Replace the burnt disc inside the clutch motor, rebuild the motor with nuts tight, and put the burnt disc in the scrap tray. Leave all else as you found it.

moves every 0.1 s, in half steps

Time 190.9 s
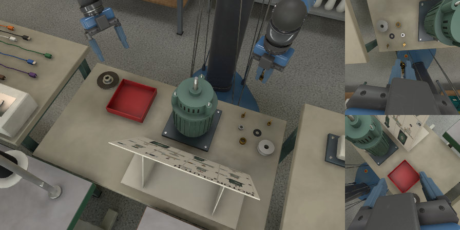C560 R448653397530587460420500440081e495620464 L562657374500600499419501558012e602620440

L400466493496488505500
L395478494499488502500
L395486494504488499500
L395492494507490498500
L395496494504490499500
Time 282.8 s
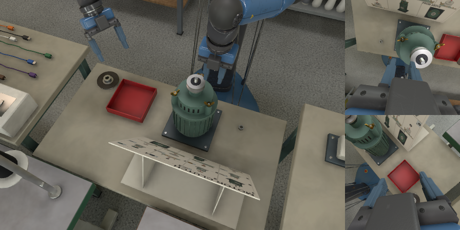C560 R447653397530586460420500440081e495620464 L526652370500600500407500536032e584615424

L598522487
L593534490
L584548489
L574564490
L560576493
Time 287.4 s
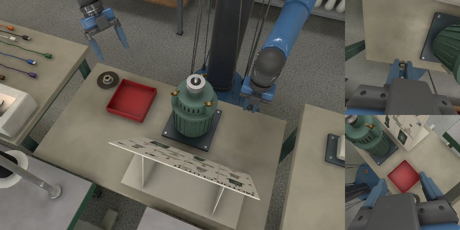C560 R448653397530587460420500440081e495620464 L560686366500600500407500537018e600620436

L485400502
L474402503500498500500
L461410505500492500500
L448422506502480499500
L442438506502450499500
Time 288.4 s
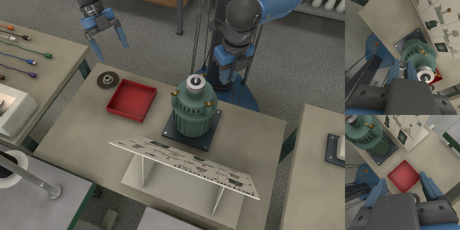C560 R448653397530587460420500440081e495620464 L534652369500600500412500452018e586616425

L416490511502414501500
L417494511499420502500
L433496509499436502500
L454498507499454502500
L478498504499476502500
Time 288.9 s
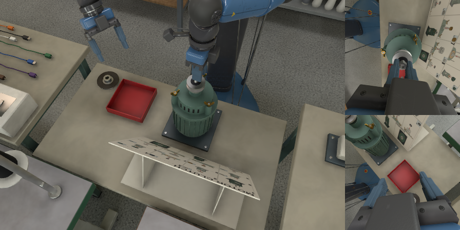C560 R447653397530587460420500440081e495620464 L515650371500600500457500410018e574610420

hold
hold
hold
hold
L500504500
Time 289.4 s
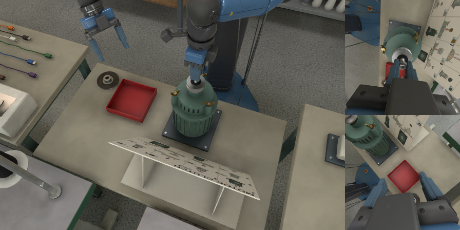C560 R448653397530587460420500440081e495620464 L513650371500600500463500407018e574610420

L502508501
L502510501
L502510501
L500510500
L500510500
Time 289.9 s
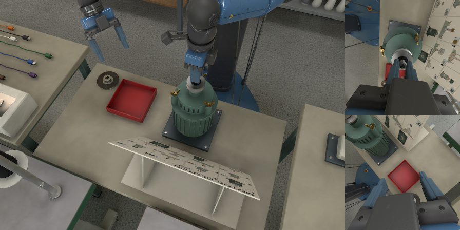C560 R448653397530587460420500440081e495620464 L513652371499600500463500407018e574611420

L500510500
L500510500
hold
hold
hold
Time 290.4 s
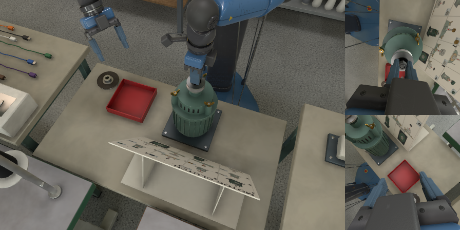C560 R448653398530586460420500440081e495620464 L513654371500600500463500407018e575611420

L502504499500546500500
L502504499500592500500
L502504501500608500500
L502504501498610499500
L502504501498610499500
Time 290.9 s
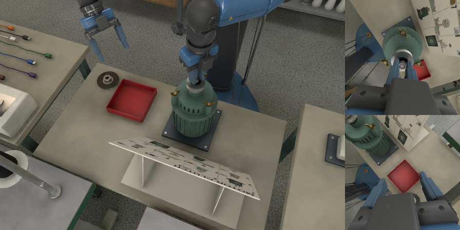C560 R448653397530586460420500440081e495620464 L513654371499600500414500449018e575611421

L502504501501610498500
L502504501501610498500
L502504501500610500500
L502504499500610500500
L502504499499610498500
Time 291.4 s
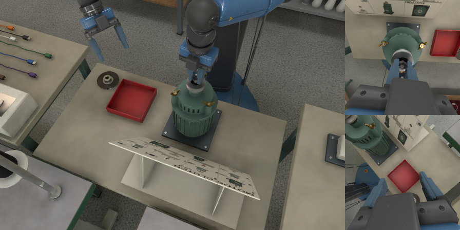C560 R448653397530586460420500440081e495620464 L513654371499600500418499558018e575611420

L502504499498610499500
L502502499500610500500
L502502499501610498500
L502502499499610498500
L502502499498610499500
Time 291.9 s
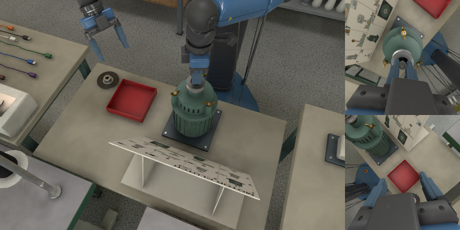C560 R448653397530586460420500440081e495620464 L513654371500600500509500600018e574611420

L502502499500610500500
L502502499500610500500
L502502499498610499500
L502502499498610499500
L502502499500610500500
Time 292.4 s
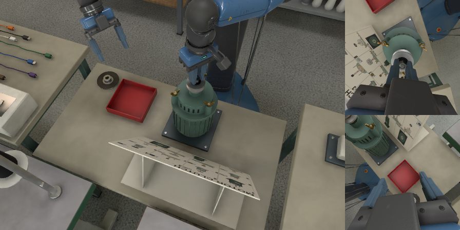C560 R448653397530586460420500440081e495620464 L513654371500600500591500542018e575611420

L502502499500610500500
L502502499498610499500
L502502499498610499500
L502502499500602500500
L502502499500564500500
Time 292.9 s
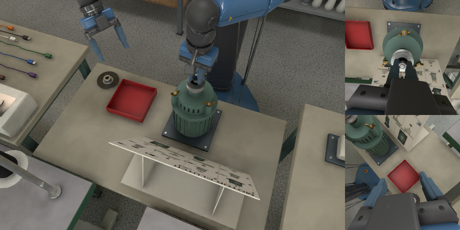C560 R448653397530586460420500440081e495620464 L513655371500600500583500445018e575611420

hold
L502502499500504500500
hold
L500500500
hold
hold
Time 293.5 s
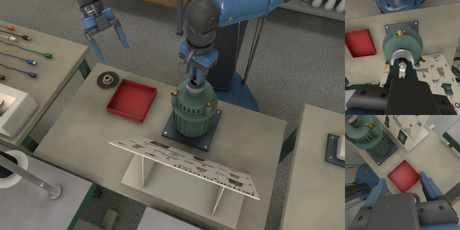C560 R448653397530587460420500440081e495620464 L513655371500600500578500437018e575611421

hold
L500500500500500500511
hold
hold
hold
L500500500500496500500
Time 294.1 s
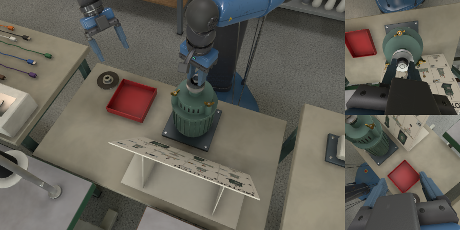C560 R448653397530587460420500440081e495620464 L513655371500600500578500437029e575611420

L502500499500464500500
L502500499500422500500
L502500501500400500500
L500500500500396500500
L500500500500396500500
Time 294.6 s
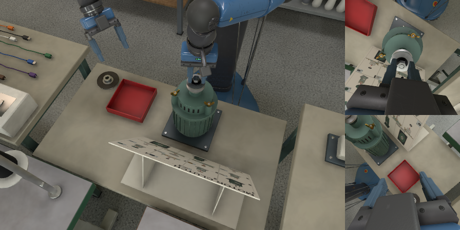C560 R448653397530587460420500440081e495620464 L513655371500600500600500502029e575611421

L500498500500396500500
L499498502500396500500
L499500502500396500500
L500500500500396500500
L500500500500396500500
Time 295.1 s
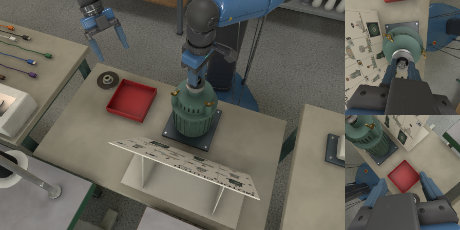C560 R448653397530587460420500440081e495620464 L513655371500600500553500585029e575611421

L500500500500394500500
L500500500502394501500
L500498500502396501500
L502498501500396500500
L500500500500396500500
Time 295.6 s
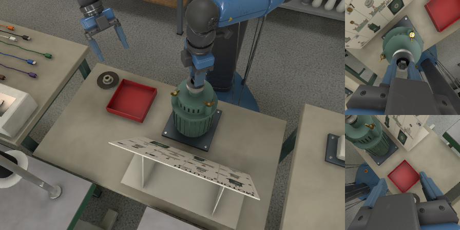C560 R448653397530587460420500440081e495620464 L513655371500600500456500590029e575611421

L500500500500396500500
L500500500500396500500
L500500500500394500500
L500500500500394500500
L500498500500396500500
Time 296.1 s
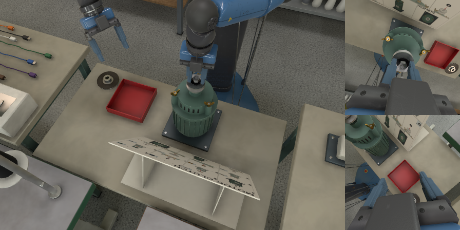C560 R448653397530587460420500440081e495620464 L513655371500600500401500510029e574611420

L502498501499396502500
L502500501499396502500
L500500500500396500500
L500500500500394500500
L500500500500394500500
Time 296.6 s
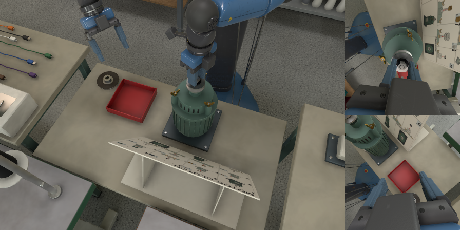C560 R448653397530587460420500440081e495620464 L513655371500600500430500428029e575611421

L500500500500398500500
L500498500500432500500
L500498500500474500500
hold
L500500500500500500471
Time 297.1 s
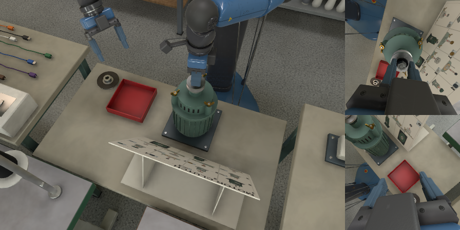C560 R448653397530587460420500440081e495620464 L513655371500600500485500401029e574611420

hold
hold
hold
L500500500499504502500
L500500500499536502500
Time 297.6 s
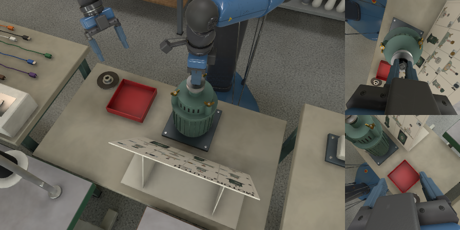C560 R448653398530586460420500440081e495620464 L513655371500600500484500401018e575611420

L500500500500578500500
L500500500500600500500
L500500500500604500500
L500500500500604500500
L502500501500606500500
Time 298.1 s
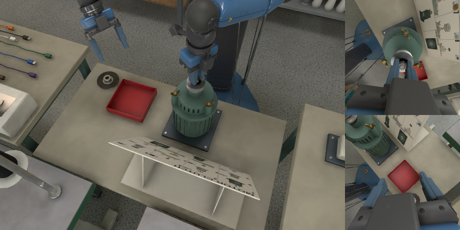C560 R448653397530587460420500440081e495620464 L513655371500600500418500442018e575611420

L502500501500606500500
L502500501500604500500
L502500501500604500500
L502500501498604499500
L502500501500604500500
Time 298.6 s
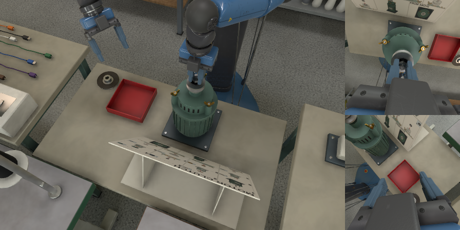C560 R447653397530586460420500440081e495620464 L513655371500600500412500547018e575611420

L502500501500606500500
L504500501500606500500
L504500501500604500500
L504500499498604499500
L504500499498606499500
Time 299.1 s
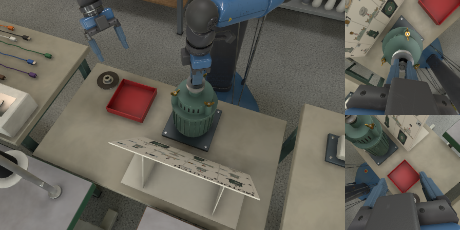C560 R447653397530586460420500440081e495620464 L513655371500600500493500600018e575611421

L504500499498604499500
L504500499498604499500
L504500499498606499500
L502500499498604499500
L502500499498604499500
